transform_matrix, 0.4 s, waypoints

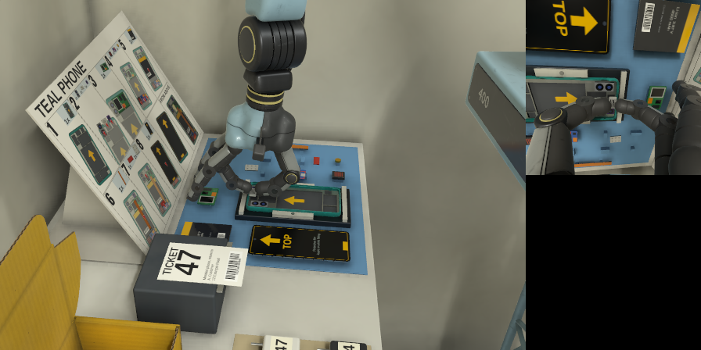R 471 -224 29, 10 -1 -100, 99 -10 10, 4, tips 0 -16 158, 30 100 173, 0 12 160, -30 99 174. Camera 475 609 618, -2 -83 -55, -100 1 2
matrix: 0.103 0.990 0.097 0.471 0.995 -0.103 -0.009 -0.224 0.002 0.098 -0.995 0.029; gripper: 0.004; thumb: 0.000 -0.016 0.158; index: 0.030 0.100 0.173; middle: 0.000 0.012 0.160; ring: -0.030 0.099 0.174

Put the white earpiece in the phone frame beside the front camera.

matrix: 0.104 0.989 0.108 0.469 0.995 -0.103 -0.015 -0.225 -0.003 0.109 -0.994 0.025; gripper: 0.000; thumb: 0.000 -0.012 0.156; middle: 0.000 0.006 0.157; ring: -0.030 0.100 0.173
